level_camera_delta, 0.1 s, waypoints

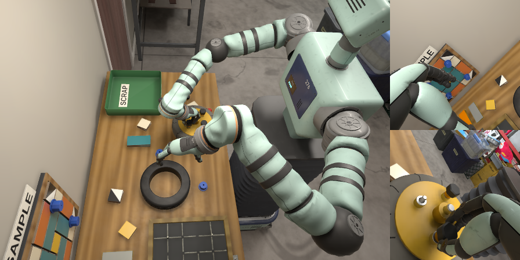R 55 887 640, 0 100 0, 87 0 50, 22, tips 13 22 105, 21 57 106, 5 56 105. L 15 588 303, 0 100 0, 100 0 7, 81, tips 13 10 103, 20 -89 104, 5 -89 105. Base. Camera 1898, 7 83 56, 100 -9 0

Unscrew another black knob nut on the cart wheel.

R500500501501500501502t499498500i500500500m500501500 L500500501500500500500 B500500500
